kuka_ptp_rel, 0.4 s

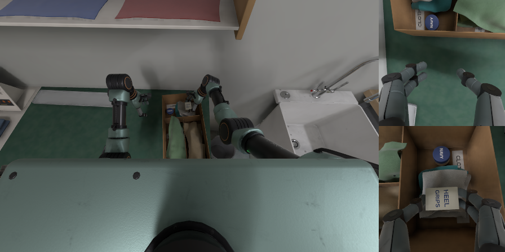R joints 36 -13 43 20 -80 -2, 572 6 69, -5 49 -87, 99 11 0, 54, tips 0 -36 145, 12 36 146, -12 36 146. L joints 13 7 103 13 -109 9, 495 253 162, 11 -9 -99, -99 -10 -10, 57, tips 0 37 146, 12 -37 146, -12 -37 147. Torso joints 860. Base. Head 0 66. Camera 114 1 778, 41 0 -91, 0 -100 0

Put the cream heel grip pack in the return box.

R: PTP_REL {A1 2.01, A2 -0.01, A3 -5.61, A4 -0.22, A5 3.31, A6 -0.75}
R: GRIP(39.4)
